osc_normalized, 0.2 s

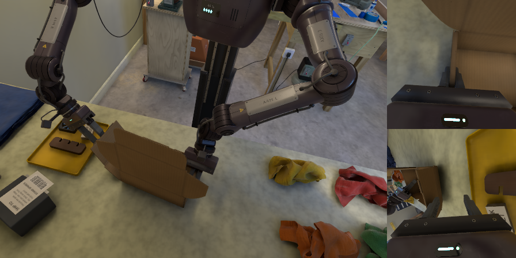R 494 -276 74, 1 67 -74, -1 -74 -67, 60. L 507 90 30, 54 -1 -84, -2 -100 0, 9. Base. Camera 897 148 741, -66 -15 -74, -34 93 12

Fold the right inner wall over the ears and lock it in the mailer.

[0.059, 0.092, 0.054, -0.008, -0.061, -0.063, -0.09, 0.000, 0.000, 0.000, 0.000, 0.000, 0.000, 1.00, 0.000, 0.000, 0.000]
